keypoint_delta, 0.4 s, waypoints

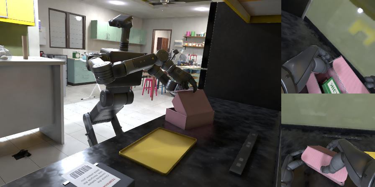R 271 185 1009, 43 82 37, 66 -1 -75, 70, tips 15 5 124, 24 89 125, 7 89 125, -10 41 66, -21 40 59. L 371 251 1074, 25 22 -94, -97 0 -26, 0, tips 17 -39 124, 27 -52 126, 7 -53 124, -10 -43 56, -22 -42 51. Base. Camera 371, 2 23 97, 100 -8 0

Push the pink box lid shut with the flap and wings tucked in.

R512500505491504502501503499t500500500i500500500m500500500r500500500l499500500 L499501498497503500497503499t496476489i492517492m499504498r500500500l500500500
